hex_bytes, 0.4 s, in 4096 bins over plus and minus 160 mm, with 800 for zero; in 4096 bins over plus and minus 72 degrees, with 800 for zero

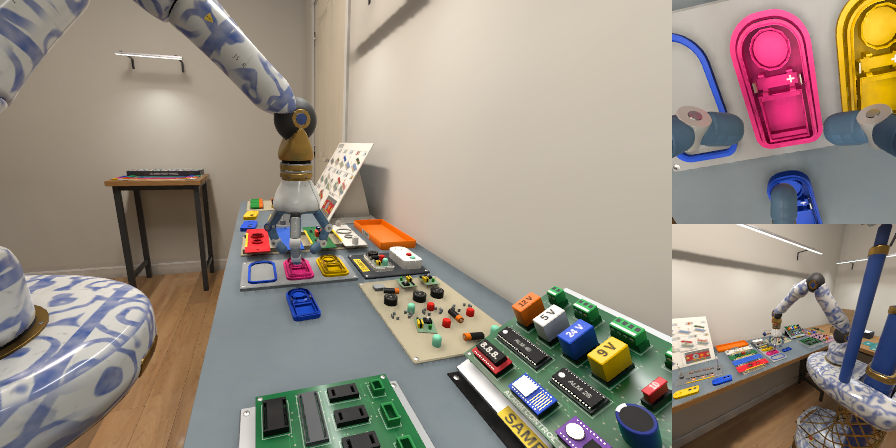R -70 214 562, 0 100 1, 89 0 -45, 54, tips 0 -35 137, 30 17 137, -30 17 137. Base. Camera 265, 0 26 97, 100 -2 0

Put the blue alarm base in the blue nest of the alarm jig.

6AB8F57FF8028013C19DA800800800800800800800800800800800800
